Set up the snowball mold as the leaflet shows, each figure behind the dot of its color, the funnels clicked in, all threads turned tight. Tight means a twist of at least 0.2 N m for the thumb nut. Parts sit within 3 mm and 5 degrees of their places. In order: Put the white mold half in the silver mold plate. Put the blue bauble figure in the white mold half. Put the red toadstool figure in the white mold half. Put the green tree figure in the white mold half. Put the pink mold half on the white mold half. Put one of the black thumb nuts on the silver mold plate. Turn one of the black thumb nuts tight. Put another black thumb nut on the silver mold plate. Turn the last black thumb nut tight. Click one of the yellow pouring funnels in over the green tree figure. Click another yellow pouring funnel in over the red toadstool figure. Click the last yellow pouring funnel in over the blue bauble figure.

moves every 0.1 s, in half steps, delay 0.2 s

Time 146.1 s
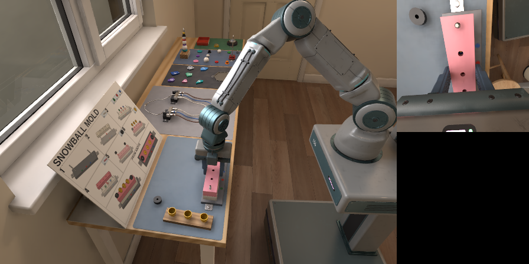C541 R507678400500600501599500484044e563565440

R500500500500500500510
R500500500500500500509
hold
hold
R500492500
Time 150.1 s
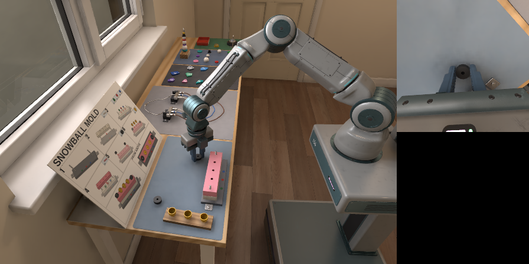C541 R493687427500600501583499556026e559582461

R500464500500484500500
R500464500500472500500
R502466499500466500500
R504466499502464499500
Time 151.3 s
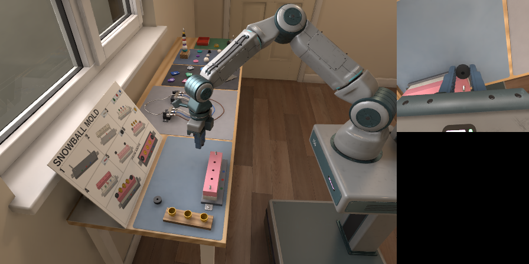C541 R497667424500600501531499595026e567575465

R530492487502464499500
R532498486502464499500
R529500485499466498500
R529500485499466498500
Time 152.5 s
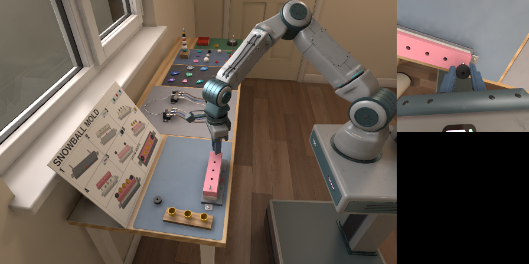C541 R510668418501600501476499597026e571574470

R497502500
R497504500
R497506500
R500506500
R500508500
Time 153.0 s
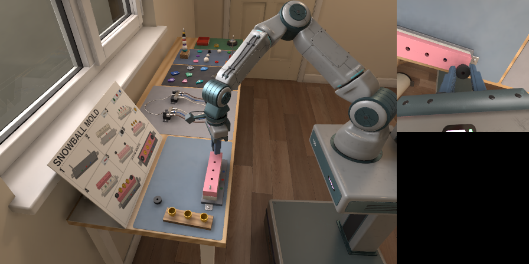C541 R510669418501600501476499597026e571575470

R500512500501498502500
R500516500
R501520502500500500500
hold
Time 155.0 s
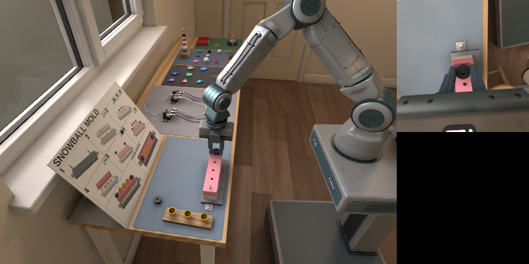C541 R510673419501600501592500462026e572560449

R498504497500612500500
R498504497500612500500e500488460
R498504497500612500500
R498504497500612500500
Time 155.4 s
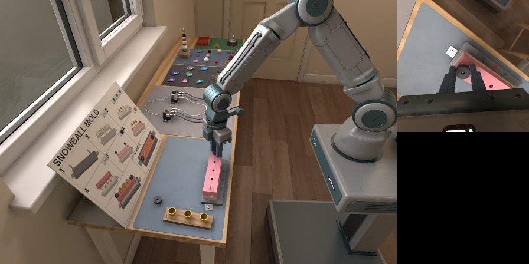C541 R510672419501600501533501406026e572556440

R498504497501612502500
R498504497501612502500e498494464
R498504497500612500500
R498504497500612500500
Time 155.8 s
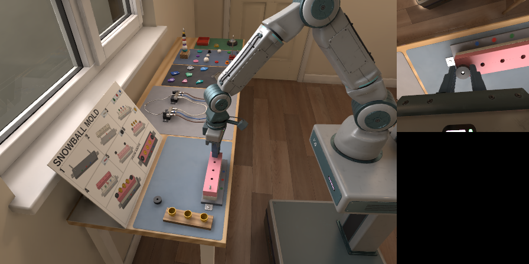C541 R510672419500600501443501418026e573554431

R498504497500612500500
R498504497500612500500
R498504497501612502500
R498504497501612502500
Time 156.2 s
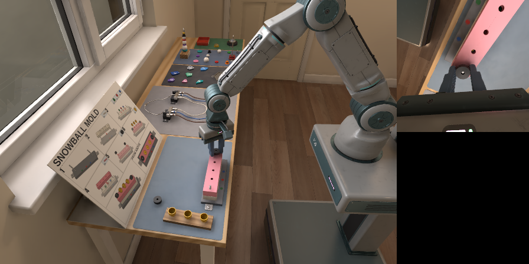C541 R510672419501600501403501477026e573553423

R498504497500612500500e499502468
R499504498498612501500
R499504498500612503500
R499504498500612500500
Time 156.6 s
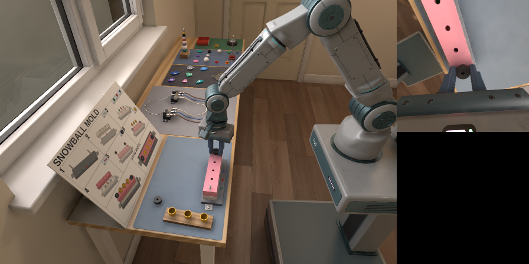C541 R510672419500600501418500557026e573552416

R499504498500612500500
R500506497500612500500e498510444
R500506497500606500500e496516425
R499506496500566500500
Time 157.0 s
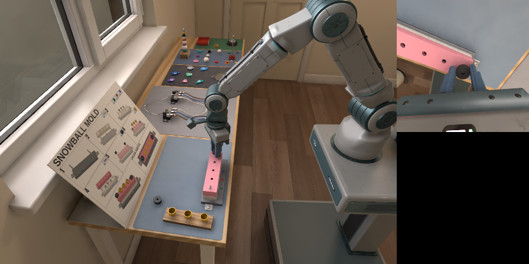C541 R510672419500600500487500599026e573553407

R499506496500524500500
hold
hold
R500506497500498500510
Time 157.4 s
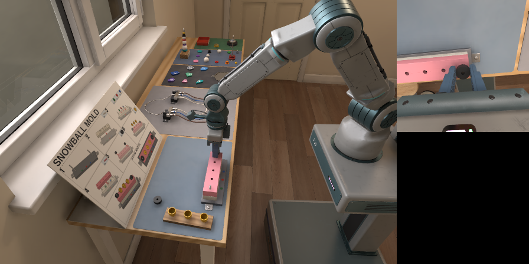C541 R510672419500600501518499598026e573555400

hold
R499504498
hold
R500498500500492500500e500502493
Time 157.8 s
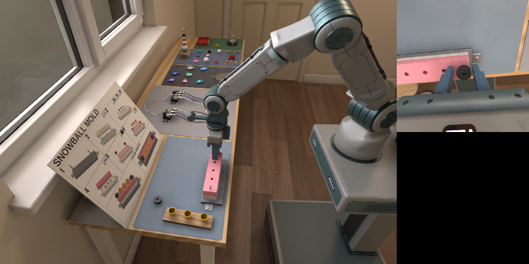C541 R510673418500600501517499599036e573555400

R500498500500454500500e501502494
R500500500500412500500
R500500500500390500500
R500498500500388500500
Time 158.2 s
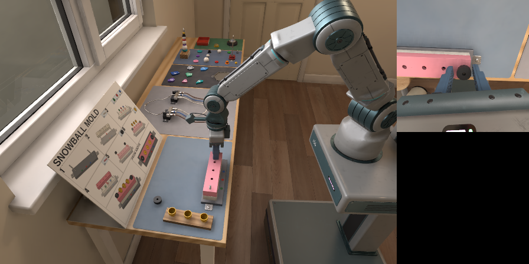C541 R510673418500600501484499599036e573555400

R500500500500388500500
R500500500500388500500
R500500500500388500500
R500498500500388500500
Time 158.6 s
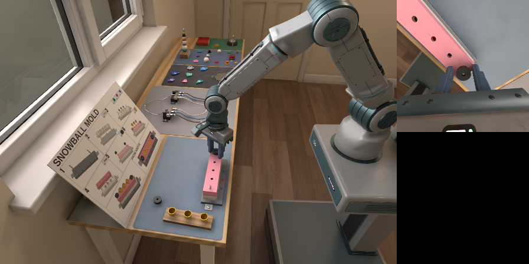C541 R510673418500600501416499554036e573553408

R500500500499388498500
R500500500500388497500
R500500500500388500500
R500500500500388500500
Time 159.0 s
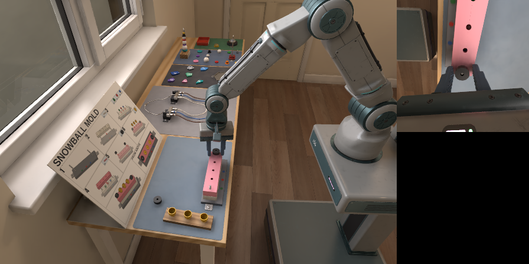C541 R510673418501600501404501473036e573553416

R501500502500390500500
R500500500500390500500e500502543
R500500500500388500500
R501500502499388498500
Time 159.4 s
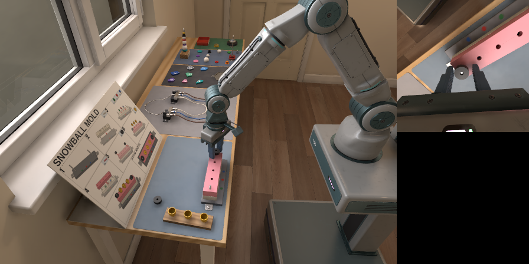C541 R510673418500600501465501406036e573553424

R500500500499388498500
R500498500500388500500
R501498502500388500500
R500500500500388500500
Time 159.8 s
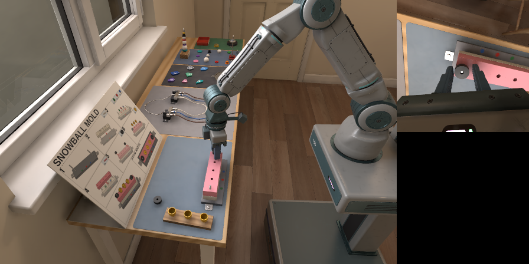C541 R510673418500600501547501412036e572554432

R498500501500388500500
R500500500500388500500
R500500500500390500500
R500500500500390500500e497518545
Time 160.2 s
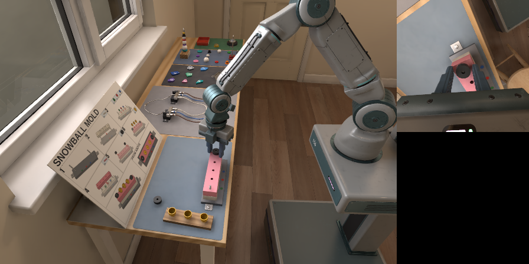C541 R510673418500600501597500476036e572556440

R500500500500388500500
R501500502500388500500
R500500500500388500500
R500500500500388500500
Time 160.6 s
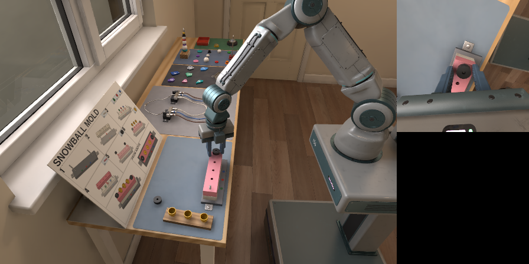C541 R510673418500600501589499546036e572560449

R500500500500388500500
R500500500500388500500
R500500500500388500500e496538551
R501500502500396500500
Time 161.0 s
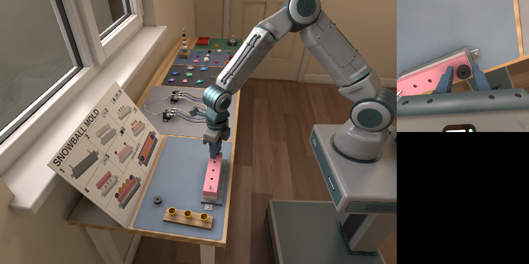C541 R510673418500600501524499597036e571565458

R500500503500436500500
R500500500500478500500
hold
R500500500500500500477
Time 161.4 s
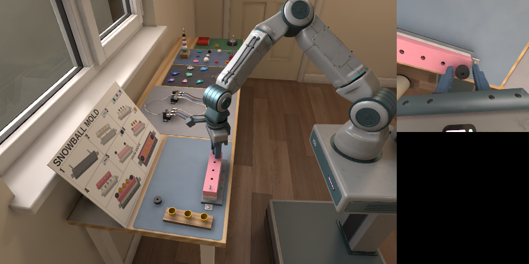C541 R510673418500600501475499597036e570570464

hold
R501500502
hold
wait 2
R501500502500546500500
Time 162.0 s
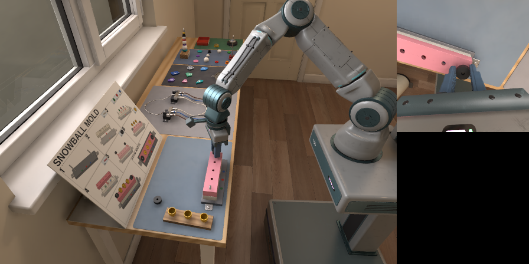C541 R510673418500600501475499597025e571570464

R500500500500594500500e502478473
R500500500500612500500
R502500499500612500500
R502500499500612500500
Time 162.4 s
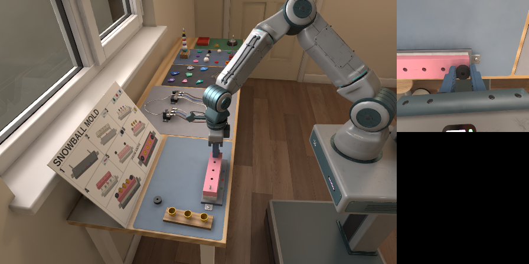C541 R510673419500600501529499596025e571566459

R502500499500612500500
R500500497500612500500
R500500497500612500500
R500500497500612500500
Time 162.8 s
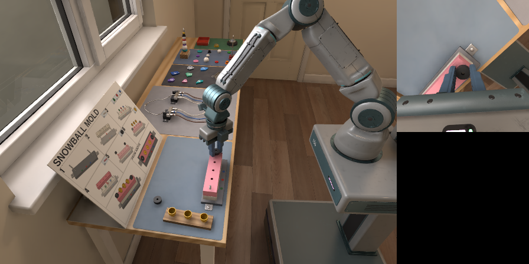C541 R510673419500600501591499543025e572560450

R499500498500612500500e501484464
R499500498501612502500
R498500497501612502500
R498502497500612500500
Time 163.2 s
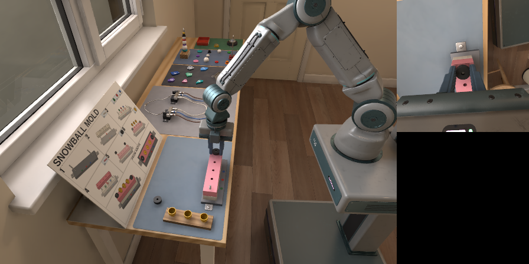C541 R510673419501600501592500461025e572557442

R498502497500612503500
R498502497501612502500
R496502498500612500500
R496502498500612500500
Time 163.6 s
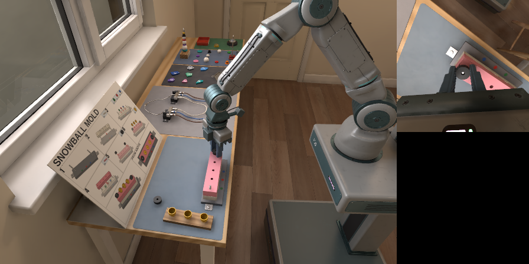C541 R510673419501600501533501405025e572554433

R496502498501612502500e500496467
R496502498501612502500
R496502498501610502500
R497502500501610502500
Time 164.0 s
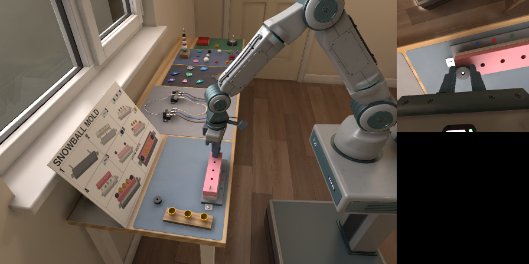C541 R510673419501600501451501413025e573553425

R497502500500612500500
R497502500500612500500
R497502500501612502500
R497502500501612502500
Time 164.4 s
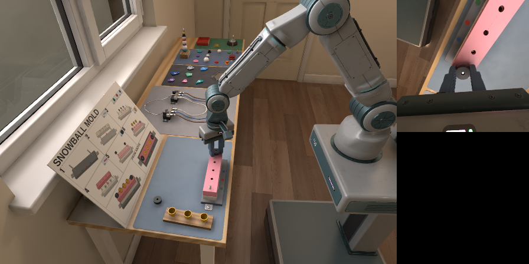C541 R510673418501600500403501477025e573552417

R498502501500612500500
R500502500500612500500
R500502500500612500500
R500502500502612499500e499506466
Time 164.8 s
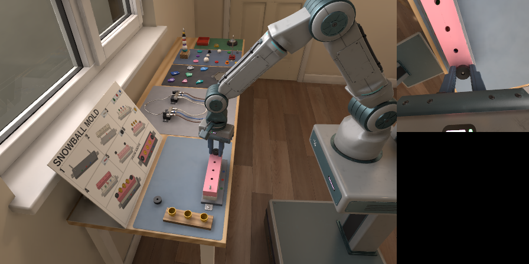C541 R510673419500600500424500565025e573553409

R500502500502612499500
R502504499502612499500
R502504499502604499500e498518438
R502504499500564500500
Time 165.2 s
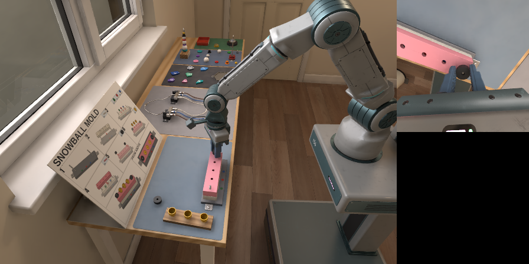C541 R510673419500600501488500599025e573555401

R502504499500524500500
hold
hold
R502504499500498500511
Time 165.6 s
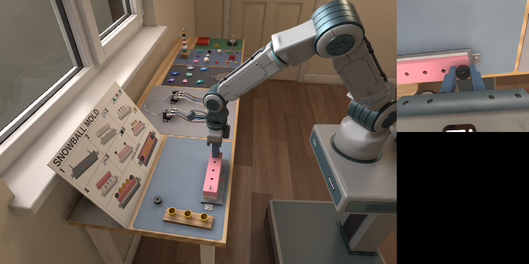C541 R510672419500600501518499598025e573556396

hold
R500502500500490500500
R500498500500452500500
R500498500500412500500
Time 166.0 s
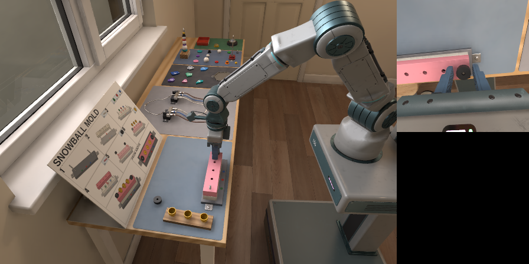C541 R510673419500600501511499599036e572556396

R500500500500392500500
R500500500500388500500
R500498500500388500500
R501498502500388500500
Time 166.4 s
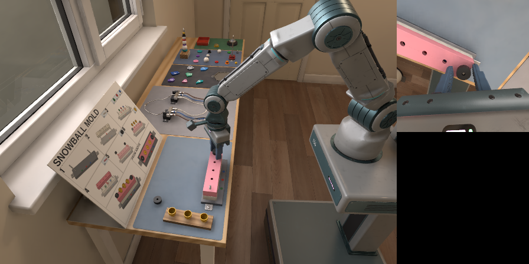C541 R510673418500600501445499583036e573554403

R500500500500388500500
R500500500500388500500
R500498500499388498500
R500498500499388498500
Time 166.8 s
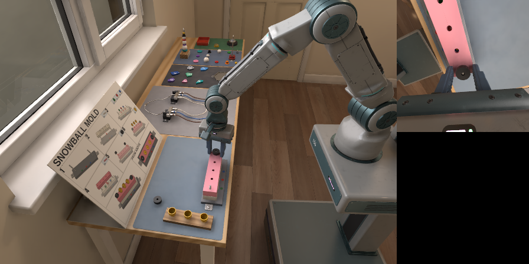C541 R510673418500600501401500515036e573553411

R500500500500388500500
R500500500500388500500
R501500502500388500500
R500500503500388500500
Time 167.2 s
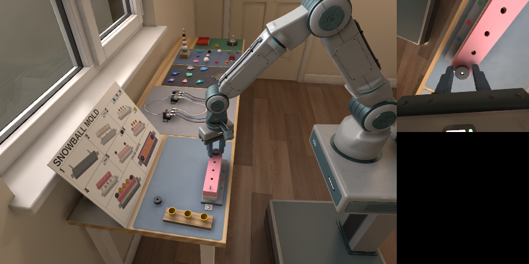C541 R510673418500600501423501436036e573552418

R500500500500388500500
R500500500500390500500
R500500500500390500500
R500500500502388499500
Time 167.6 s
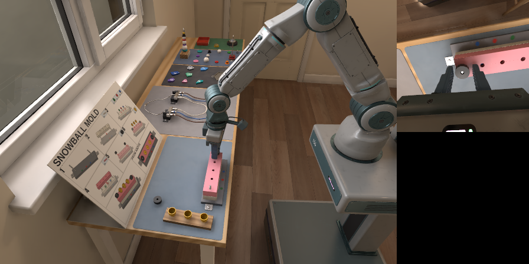C541 R510673419500600501496501400036e573553426

R500500500502388499500
R500498500500388500500
R500498500499388498500
R500500500499388498500e498514547
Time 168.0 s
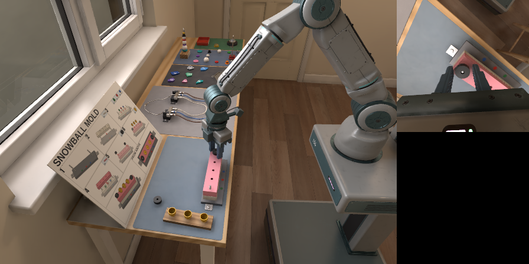C541 R510673419500600501579501438036e573554433

R500502500500388500500
R501500502500388500500
R500500500500390500500
R498500501500390500500
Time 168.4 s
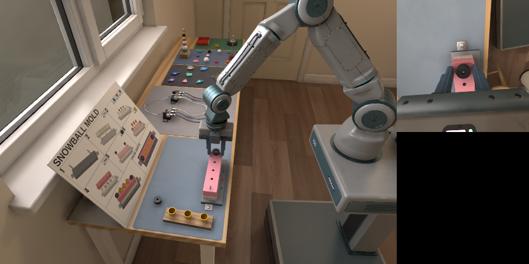C541 R510673418500600501600500507036e572557443

R500500500500388500500
R500498500500388500500
R500500500500388500500
R501500502500388500500e496528548
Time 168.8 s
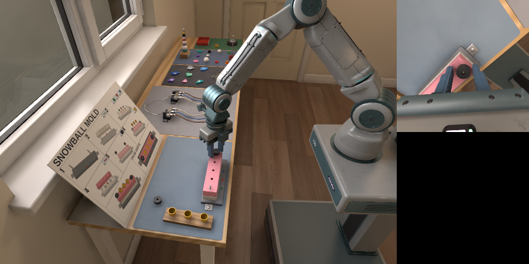C541 R510673418500600501562499578036e572561451

R501500502500388500500
R500500500500396500500
R500500500500436500500
R500500500499478498500
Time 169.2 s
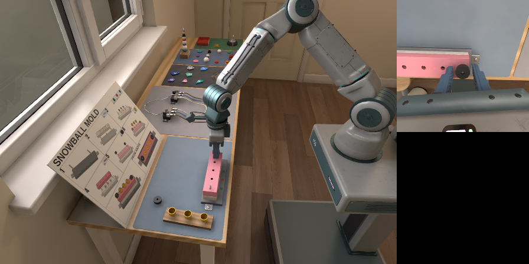C541 R510673419500600501485499599036e571567460

hold
R499500498500500500477
hold
hold
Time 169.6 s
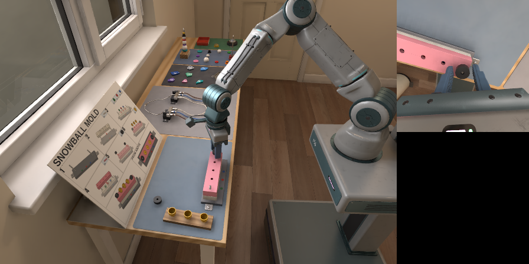C541 R510673418500600501475499597026e571568461

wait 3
R500500500500546500500
R500500500500592500500
R500500500500612500500
R500500500500612500500
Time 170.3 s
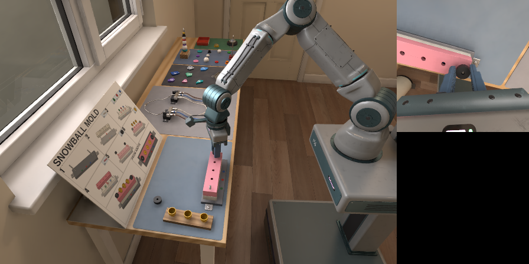C541 R510673419500600501498499600026e571565458

R500500500500612500500
R499500498501612502500
R499500498501612502500
R499500498500612500500e502484463
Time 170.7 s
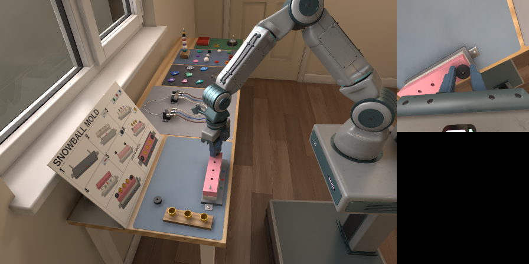C541 R510673419500600501573499568026e572560449

R499500498500612500500
R499500498500612500500
R498502497500612500500
R498502497500612500500
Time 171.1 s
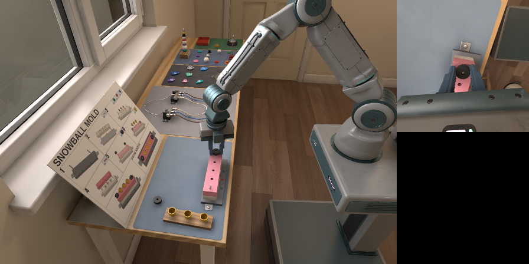C541 R510673419500600501600500491026e572556440

R498502497500612500500
R498502497500612500500
R496502498501610502500
R496502498501612502500
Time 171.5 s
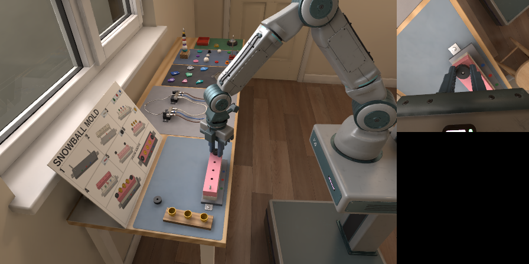C541 R510673419501600501560500420026e573554432

R496502498501612502500
R496502498500612500500
R496502498500612500500e500500470
R496502498501612502500
